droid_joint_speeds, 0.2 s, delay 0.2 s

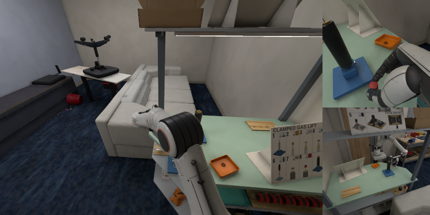R joints -33 37 89 -81 108 159, 633 97 73, 54 -44 -72, -63 -78 0, 8, tips 21 47 176, 22 88 178, 10 64 90, -15 60 80, -31 59 73. Torso joints 426. Base. Camera 31 164 692, 83 6 -56, 7 -100 0

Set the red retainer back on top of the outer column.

[0.14, -0.64, 0.45, -0.11, -0.33, -0.29, 1.00, 0.000, 0.000, 0.000, 0.000, 0.000, 0.000, 0.000, 0.000, 0.000, 0.000, 0.000, 0.000, 0.000, 0.000, 0.000, 0.000, 0.000, 0.000, 0.00]
